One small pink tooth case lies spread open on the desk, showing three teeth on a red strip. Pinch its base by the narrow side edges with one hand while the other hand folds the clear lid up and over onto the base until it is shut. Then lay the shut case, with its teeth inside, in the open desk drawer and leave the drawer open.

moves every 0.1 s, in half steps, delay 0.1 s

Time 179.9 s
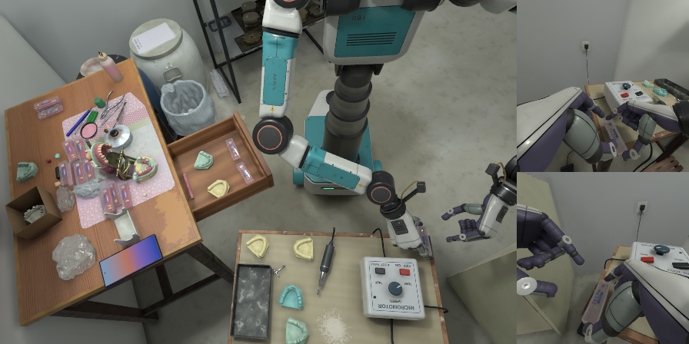C562 R583735311562579501499502400049t515501622i516597620m507533570r492529564l483531557e481680372 L595719314430572504506500600024t515482622i515422623m507463587r491468578l482468570e671637387

L500500500
hold
hold
hold
Rt502513500i499488502
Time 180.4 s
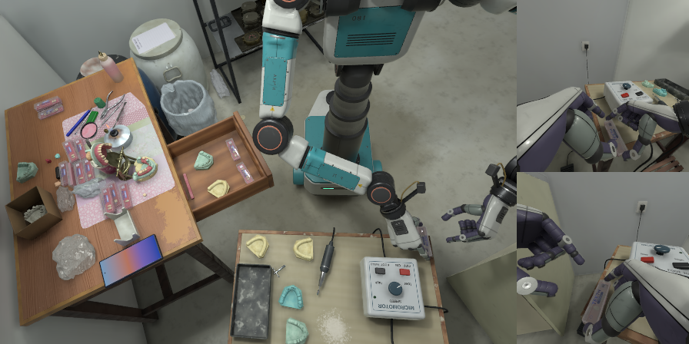C562 R583735311562579501499502400049t514501622i516597620m507533570r492529564l483531557e482680372 L595719314430572504506500600024t515482622i515422623m507463587r491468578l482468570e671637387

hold
L499500498
hold
hold
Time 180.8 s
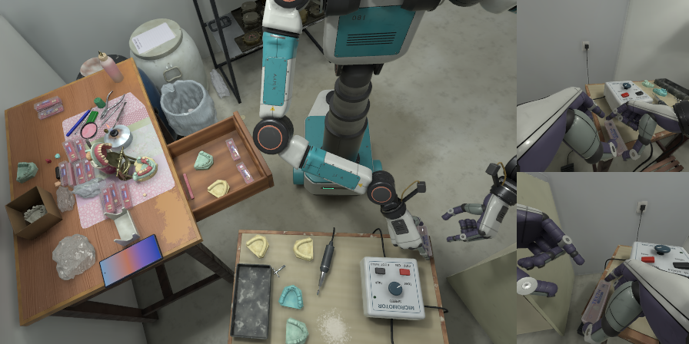C562 R583735311562579501499502400049t516501622i515598620m507533570r492529564l483531557e481680372 L595719314430572504506500600024t515482622i515422623m507463587r491468578l482468570e671636387

hold
hold
hold
hold
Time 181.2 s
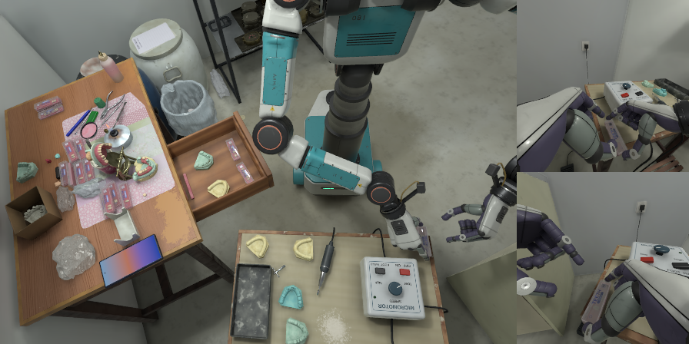C562 R583735311562579501499502400049t516501622i515598620m507533570r492529564l483531557e481680372 L595719314430572504506500600024t515482622i515422623m507463587r491468578l482468570e671636387

hold
Rt499513500
L501500502
hold
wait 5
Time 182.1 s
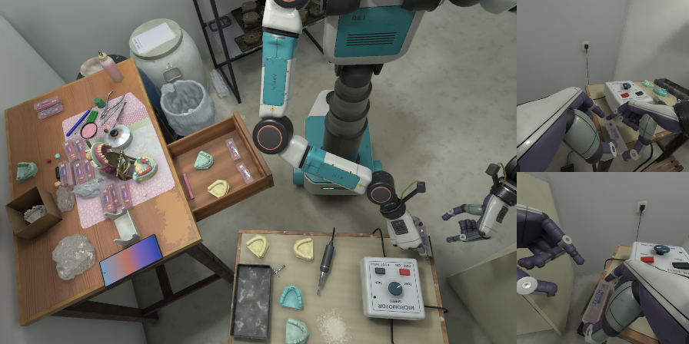C562 R583735311562579501499502400049t515501622i515598620m507533570r492529564l483531557e481680372 L595719314430572504506500600024t515482622i515422623m507463587r491468578l482468570e671637387

hold
hold
hold
hold
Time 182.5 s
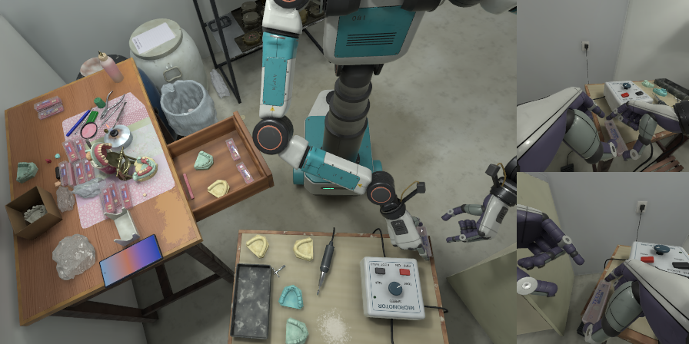C562 R583735311562579501499502400049t515501622i515598620m507533570r492529564l483531557e481680372 L595719314430572504506500600024t515482622i515422623m507463587r491468578l482468570e671637387

hold
hold
L501498502
hold
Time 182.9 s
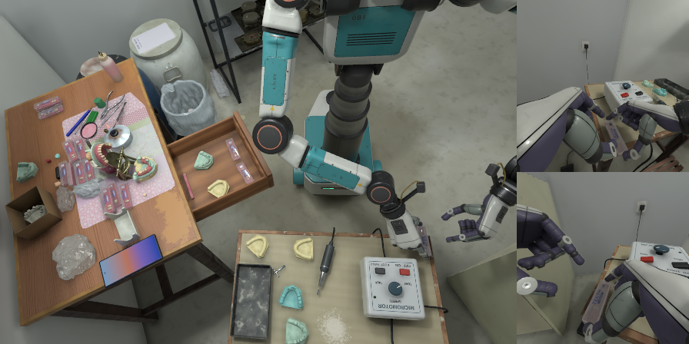C562 R583735311562579501499502400049t515501622i515598620m507533570r492529564l483531557e481680372 L595719314430572504506500600024t515482622i515422623m507463587r491468578l482468570e671637387

hold
hold
hold
hold
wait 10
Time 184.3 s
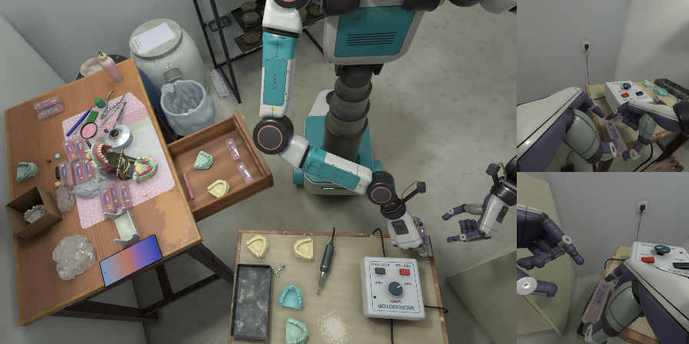C562 R583735311562579501499502400049t515501622i515598620m507533570r492529564l483531557e482680372 L595719314430572504505500600024t515482622i515422623m507463587r491468578l482468570e671637387

hold
hold
hold
R498498501 L498498501
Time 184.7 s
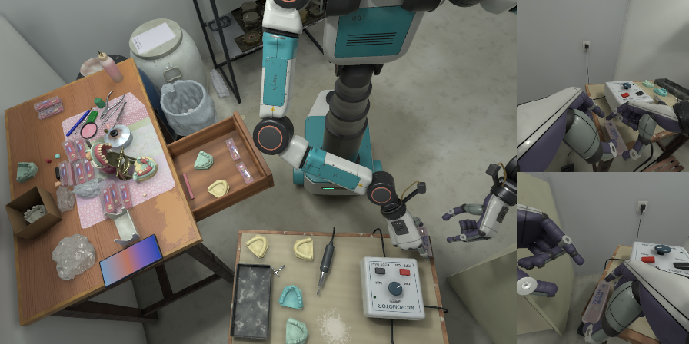C562 R583735311562579501500502400049t515501622i515598620m507533570r492529564l483531557e482680372 L596719315430572504505500600024t515482622i515422623m507463587r491468578l482468570e671637387

hold
hold
hold
hold
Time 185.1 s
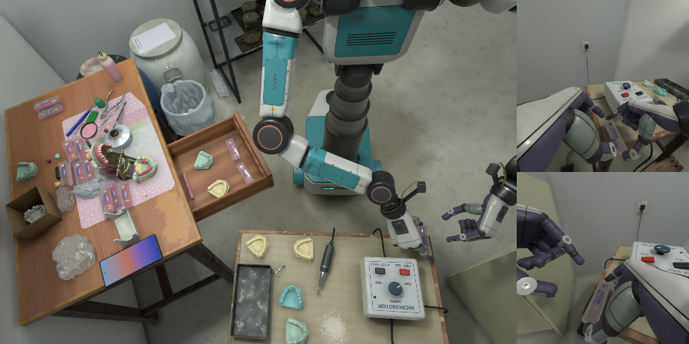C562 R583735311562579501499502400049t515501622i515598620m507533570r492529564l483531557e482680372 L595719314430572504506500600024t515482622i515422623m507463587r491468578l482468570e671637387

hold
hold
hold
Rt502513501
hold
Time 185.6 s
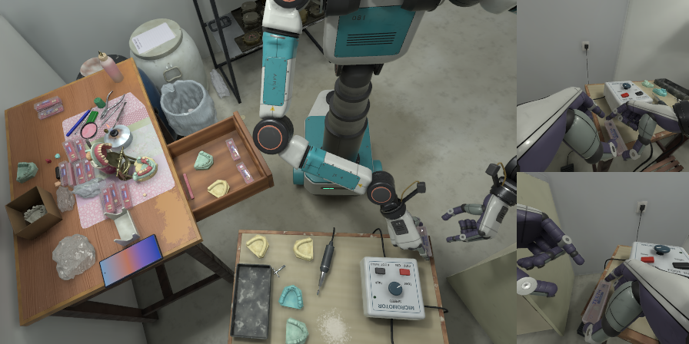C562 R583735311562579501499502400049t515501622i515598620m507533570r492529564l483531557e482680372 L595719314430572504506500600024t515482622i515422623m507463587r491468578l482468570e671637387

hold
hold
Rt499513500
hold
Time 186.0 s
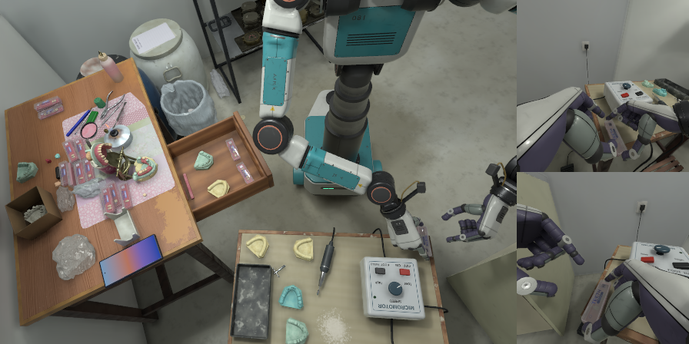C562 R583735311562579501499502400049t516501623i515598620m507533570r492529564l483531557e482680372 L595719314430572504506500600024t515482622i515422623m507463587r491468578l482468570e671637387

hold
R495492504
R485484506
R468474511
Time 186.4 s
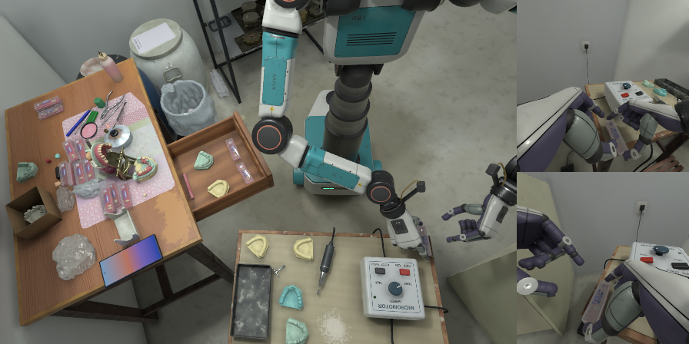C562 R581734312562579501499502400049t515501623i515598620m507533570r492529564l483531557e480679372 L595719314430572504506500600024t515482622i515422623m507463587r491468578l482468570e671637387

R455464517e444484502
R436456525e425476507
R420452530e409472516
R409454532e404468525
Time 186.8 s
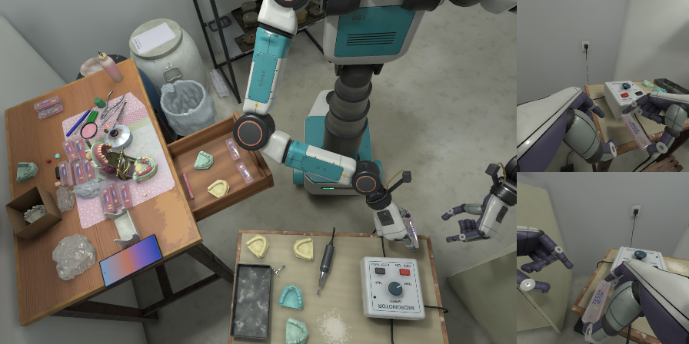C562 R570726316562579500499501400049t515501623i515598620m507533570r492529564l483531557e469676374 L595719314430572504506500600024t515482622i515422623m507463587r491468578l482468570e671636387

R407458533e403464531
R405458534e407458536
R403462534e409450542
R401464532500498500500e411444545
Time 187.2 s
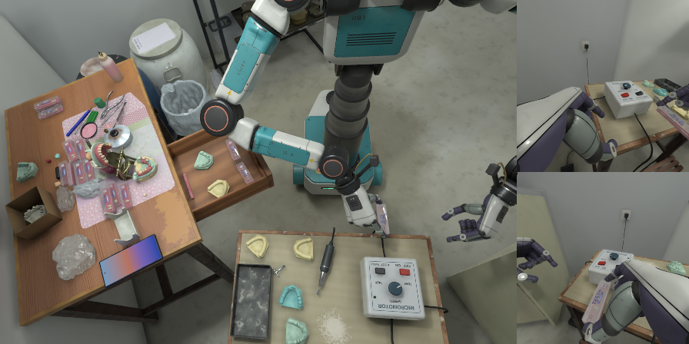C562 R547716324562579500499501400049t515501623i515598620m507533570r492529564l483531557e443666383 L595719314430572504506500600024t515482622i515422623m507463587r491468578l482468570e671636387

R401464535501496502500e415436547
R401466535499492506500e420428550
R401468535499490508500e427422553
R401468535497488510500e434416555
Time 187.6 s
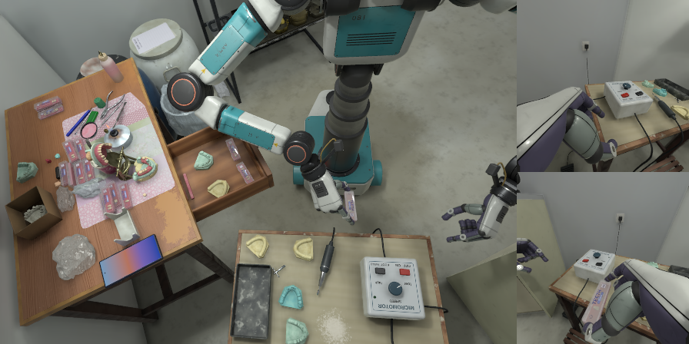C562 R528709331559581502503501400049t515501623i515598620m507533570r492529564l483531557e429655391 L595719314430572504506500600024t515482622i515422623m507463587r491468578l482468570e671636387

R402470536498486511500
R403472538498486511500
R403474541498486511500
R401476542498488511500
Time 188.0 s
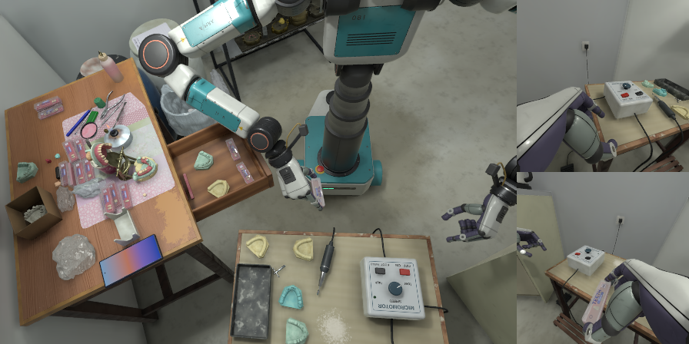C562 R503703341551586507514500401049t515501623i515598620m507533570r492529564l483531557e414632409 L595719314430572504506500600024t515482622i515422623m507463587r491468578l482468570e671636387

R403478544497488512500
R405482547497486512500
R406484548498484511500
R407486550498486511500
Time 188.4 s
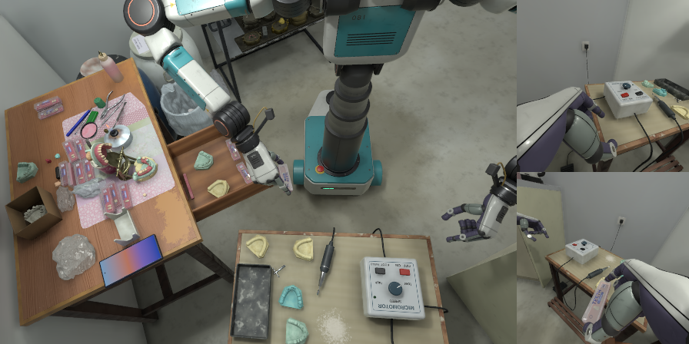C562 R484699350543590509522499402049t515501623i515598620m507533570r492529564l483531557e411621423 L595719314430572504506500600024t515482622i515422623m507463587r491468578l482468570e671636387

R407490553497486512500
R407494556497486512500e509460576
R408496557498484511500e513472573
R408502557498484511500e515480569 L500498500
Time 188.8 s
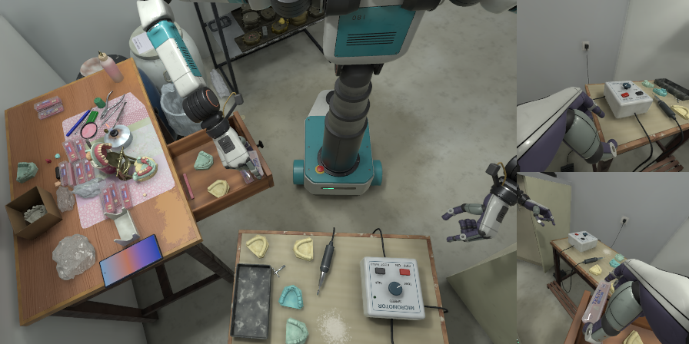C562 R461697364533594511533500406049t515501623i515598620m507533570r492529564l483531557e413609445 L595718315430572504505500600024t515482622i515422623m507463587r491468578l482468570e671636387

R411510555498486511500e516490561
R414526552498488511500
R423546548499490508500
R452576529499494506500 L499500498
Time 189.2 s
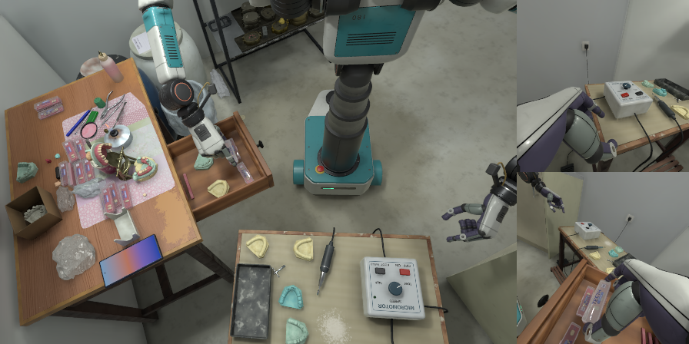C562 R442703375525596512541501409049t515501623i515598620m507533570r492529564l483531557e416609455 L595719314430572504506500600024t515482622i515422623m507463587r491468578l482468570e671636387

R480594513498496504500
R495588504 L500500500
R500570500 L502498503
R499548498
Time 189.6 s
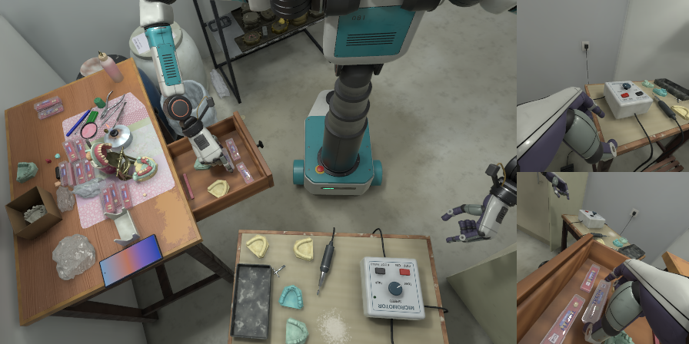C562 R439722377523596512542501409049t515501623i515598620m507533570r492529564l483531557e413616446 L595719314430572504506500600024t515482622i515422623m507463587r491468578l482468570e671636387

R496530498
R496518498
R496512501 L500500500
R497508500
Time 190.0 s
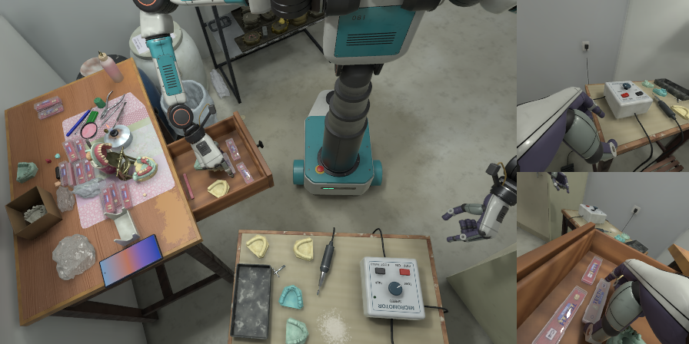C562 R438726376523597512542501409049t515501622i515598620m507533570r492529564l483531557e412619443 L595719314430572504506500600024t515482622i515422623m507463587r491468578l482468570e671636387

hold
R498506501
R498504501500500500500
R500504503
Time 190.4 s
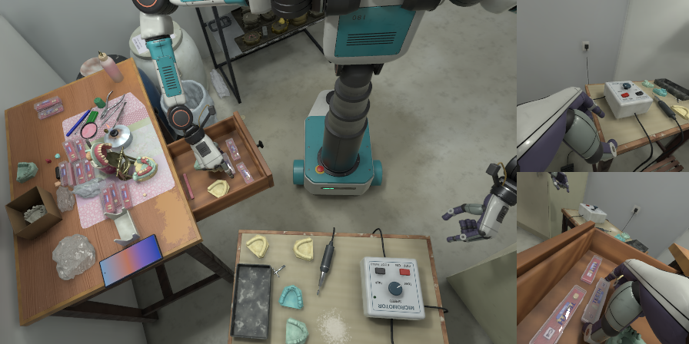C562 R438727376523597513543502410049t516501622i515598620m507533570r492529564l483531557e412619442 L595719314430572504506500600024t515482622i515422623m507463587r491468578l482468570e671636387

hold
hold
hold
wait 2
Rt497513500i501488502
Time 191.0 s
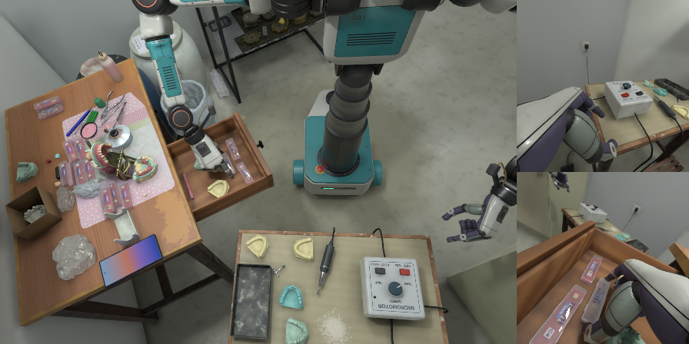C562 R438727376523597513543502410050t517501622i515597620m507533570r492529564l483531557e412619442 L595719314430572504506500600024t515482622i515422623m507463587r491468578l482468570e671636387

hold
R500504503
L500500500
hold
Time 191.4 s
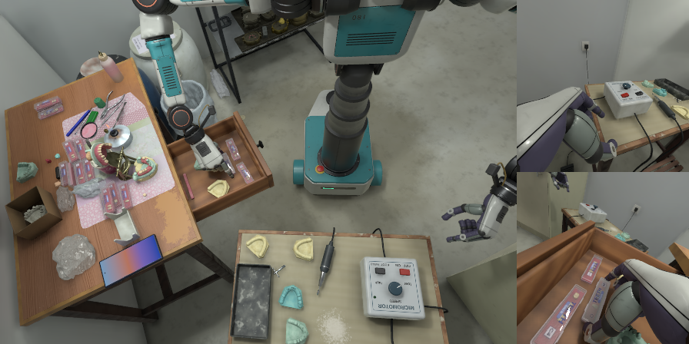C562 R438727376523597513542502409049t516501622i516598620m507533570r492529564l483531557e412619442 L595719314430572504506500600024t515482622i515422623m507463587r491468578l482468570e671637387

hold
hold
hold
hold
R500500503t498508501i500492502
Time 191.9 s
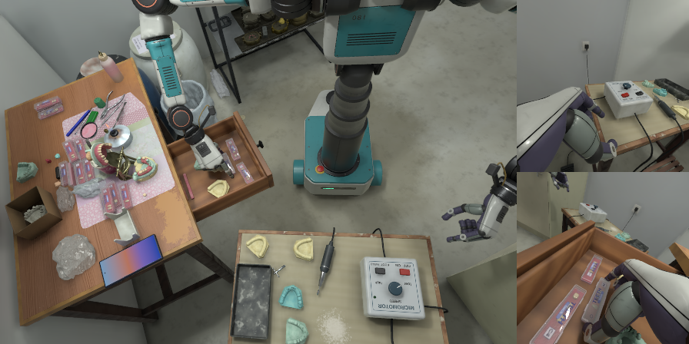C562 R438727376523597513542502409049t516501622i516598620m507533570r492529564l483531557e412619442 L595719314430572504505500600024t515482622i515422623m507463587r491468578l482468570e671637387

Rt500502500i500498500r500500499l501500500
R500498503t500499500i500499500r500500501l500500501
Ri500499500r499500500l500500501
Rt500499500r499500500l500500501 L500498500
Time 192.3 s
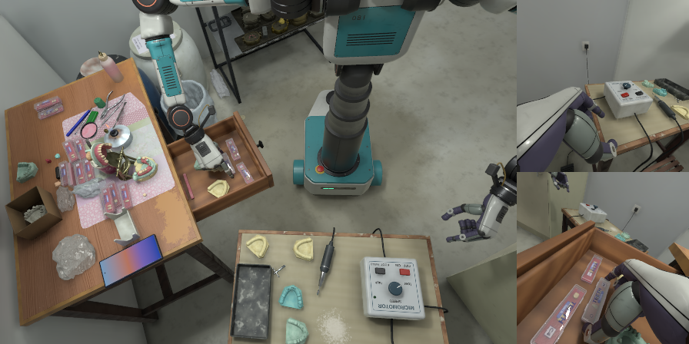C562 R438726376523597513542502409051t516500622i516599620m507533570r492529565l483531557e412619443 L595719314430572504506500600024t515482622i515422623m507463587r491468578l482468570e671637387

R502498499t500499500r500500499l501500500
R500496500t500496500l501500500
R500492500t500495500
R500486500i500498501
R500478500t500497500i500501500m500500504r500500502l500500502
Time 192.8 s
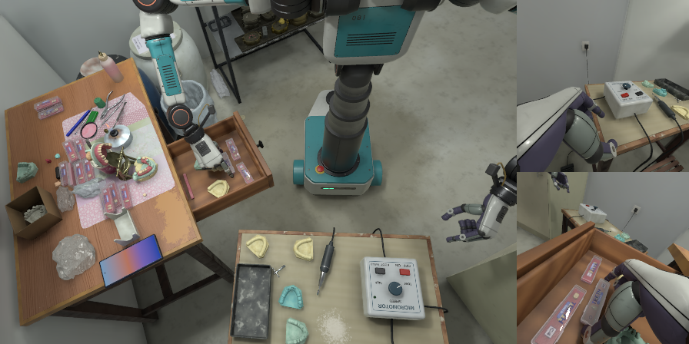C562 R438725376523597512543502409055t516496622i516598620m507533570r492529565l483531557e413618444 L595719314430572504506500600024t515482622i515422623m507463587r491468578l482468570e671637387

R500458503t499496500i500503499m500501509r499501507l500500506
R499436506t499496500i500505499m500502511r499501506l500499507
R497418512m500502510l500501508
R493406518i500503499m499502508r500501503l500501504
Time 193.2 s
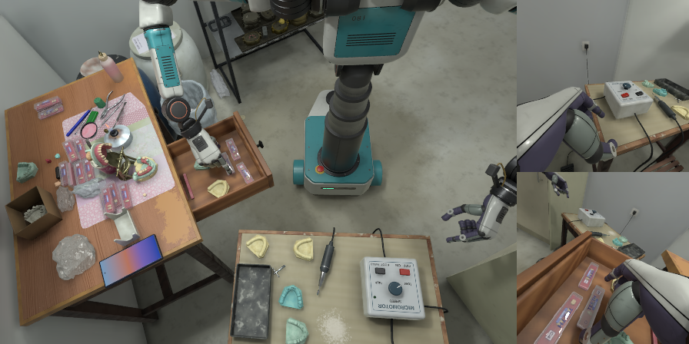C562 R438714377523597512543502410062t516491622i516601619m507534580r492529571l482530563e415612452 L595719314430572504505500600024t515482622i515422623m507463587r491468578l482468570e671637387

R491404522r500501503l500501503
R489410526m500501503r500501503l500501502 L499500498
R490424527r500501503l500501502
R491440524m500501501r500501503l500501502
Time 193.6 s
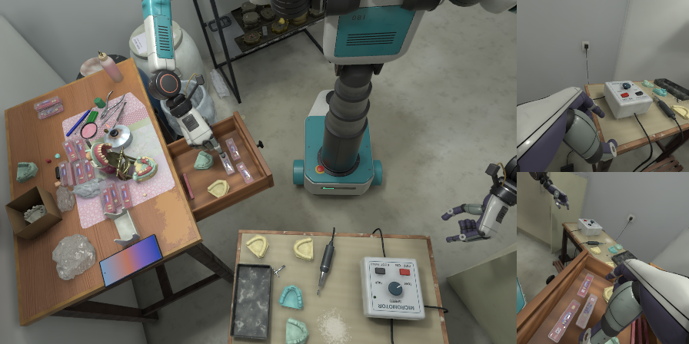C562 R436694382522597512542502409064t515490622i516603619m506536586r492531575l482532566e421604466 L595719314430572504506500600024t515482622i515422623m507463587r491468578l482468570e671636387

R493460518l500501502
R494476512l500500504
Rl500500503
hold
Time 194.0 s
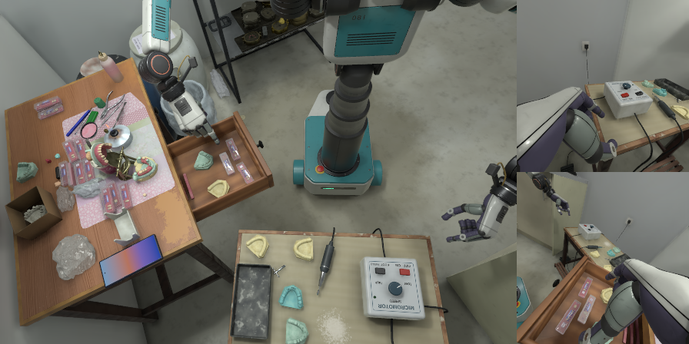C562 R434687385522597512542502409065t515490622i516603619m506536587r492532578l482532570e424602470 L595719314430572504506500600024t515482622i515422623m507463587r491468578l482468570e671636387

L500500500
hold
hold
hold
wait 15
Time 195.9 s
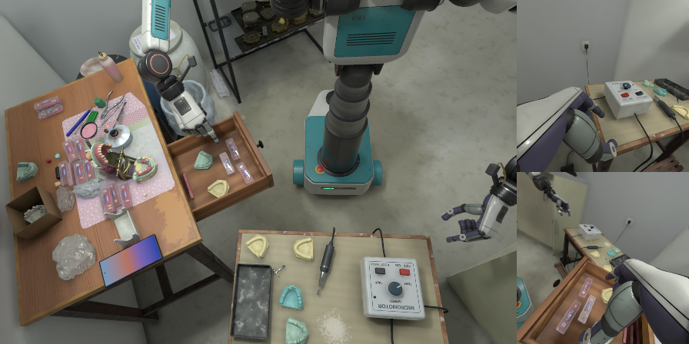C562 R434687385523597512542502409065t515490622i516603619m506536587r492532578l482532570e424602470 L595719314430572504506500600024t515482622i515422623m507463587r491468578l482468570e671637387

hold
R501498502
hold
R500500500
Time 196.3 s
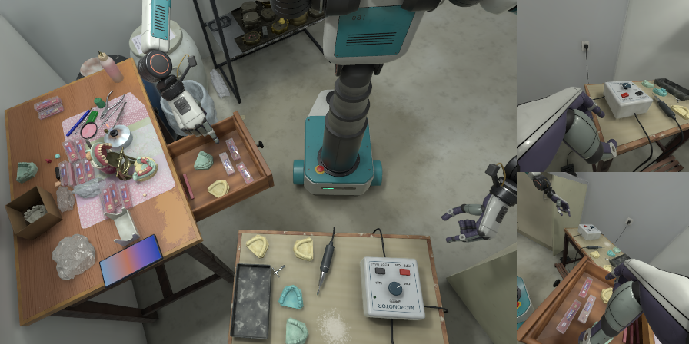C562 R434687386523597512542502409065t515490622i516603619m506536587r492532578l482532570e424602470 L595719314430572504506500600024t515482622i515422623m507463587r491468578l482468570e671637387

R500500497
hold
hold
hold
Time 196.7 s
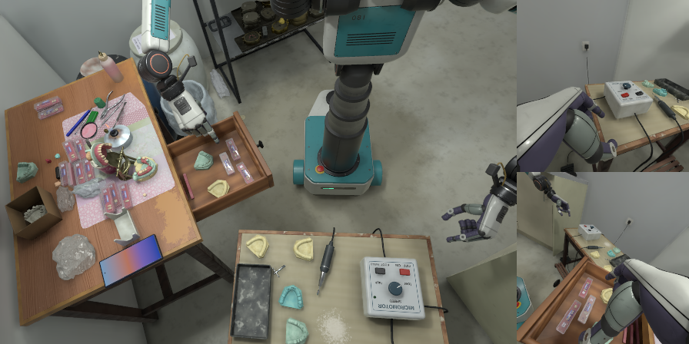C562 R434687385523597512543502410065t515490622i516603619m506536587r492532578l482532570e423602470 L595719314430572504505500600024t515482622i515422623m507463587r491468578l482468570e671637387

hold
hold
hold
hold
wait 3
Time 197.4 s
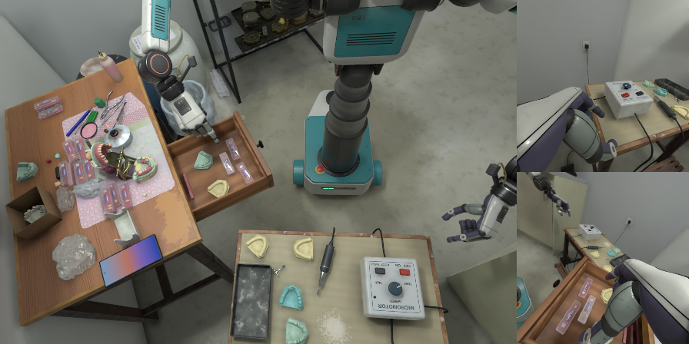C562 R434687385523597512543502410065t515490622i516603619m506536587r492532578l482532570e423602470 L595719314430572504505500600024t515482622i515422623m507463587r491468578l482468570e671637387

hold
hold
hold
R500498503 L498498501
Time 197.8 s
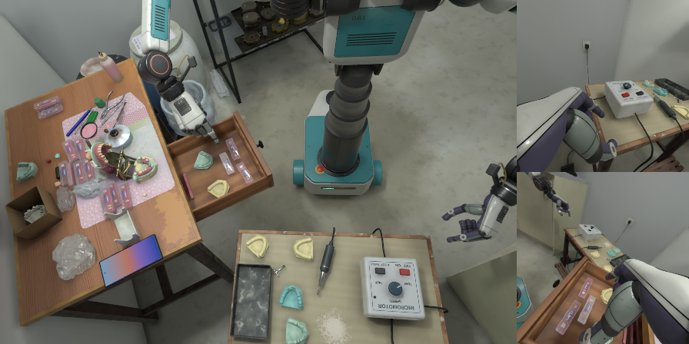C562 R435687385523597512543502410065t515490622i516603619m506536587r492532578l482532570e423602470 L596719315430572504505500600024t515482622i515422623m507463587r491468578l482468570e671637387

hold
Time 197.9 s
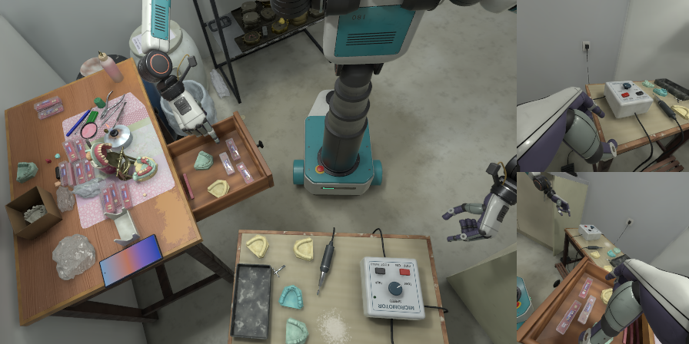C562 R435687385523597512543502410065t515490622i516603619m506536587r492532578l482532570e423602470 L596719315430572504505500600024t515482622i515422623m507463587r491468578l482468570e671637387

R498500501
hold
hold
hold
hold
hold
hold
hold
hold
hold
hold
hold
hold
hold
hold
hold
R501498502
L501500502
R502500499
hold
L501498502
R500498500
hold
hold
L497500500
hold
L500500500
hold
hold
hold
hold
hold
hold
R500500500 L500500500
L499498498
hold
hold
hold
hold
R500500500
hold
hold
hold
hold
hold
hold
hold
hold
hold
hold
L500500500
hold
L501500502
hold
hold
hold
hold
hold
hold
hold
hold
hold
hold
hold
L498498501
hold
L500500500
L499500498
hold
hold
hold
hold
hold
hold
hold
hold
hold
hold
hold
hold
hold
hold
hold
L501498502
L503500500
hold
hold
hold
hold
hold
hold
hold
hold
hold
hold
hold
hold
hold
hold
L500500500
L497500500
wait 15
L501498502
R501498502
hold
L501500502
hold
hold
hold
L500500500
L497500500
hold
hold
hold
hold
hold
hold
hold
hold
hold
L501498502
hold
L500500500
L499500498
done
